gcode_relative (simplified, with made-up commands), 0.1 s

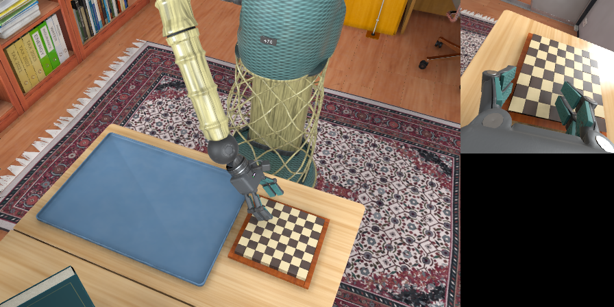R 735 199 60, 3 67 -74, 100 -4 1, 85. Camera 1443 337 1057, -63 -24 -74, -37 93 2

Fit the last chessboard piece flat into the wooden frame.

G91 G1 X-0.3 Y-0.1 Z13.2 A0.0 B0.0 C0.0 S110.8
